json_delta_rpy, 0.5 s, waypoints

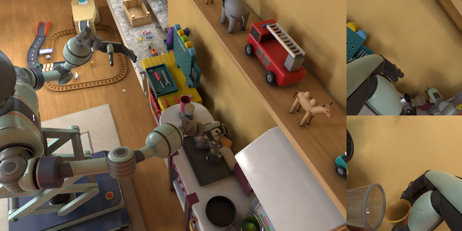R 848 -230 215, 47 -58 -66, 85 50 16, 35, tips 15 20 124, 24 71 126, 6 70 125, -10 42 56. L 524 205 429, 18 -95 -25, -96 -23 17, 96, tips 15 12 123, 21 -106 124, 4 -106 125, -13 -107 122. Camera 407 -784 1318, 20 56 -80, 94 -35 0

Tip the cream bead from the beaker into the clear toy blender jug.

{"right": {"position": {"x": -0.3, "y": 0.3, "z": -0.2}, "rotation": {"roll": -0.3, "pitch": 0.4, "yaw": 0.0}, "grip": 0.22, "thumb": {"thumb_x": 0.7, "thumb_y": 9.7, "thumb_z": -1.6}, "index": {"index_x": -0.7, "index_y": -5.8, "index_z": -1.0}, "middle": {"middle_x": -0.1, "middle_y": -4.5, "middle_z": -1.2}, "ring": {"ring_x": 0.0, "ring_y": 0.0, "ring_z": -0.1}}, "left": {"position": {"x": 0.0, "y": 0.0, "z": 0.1}}}
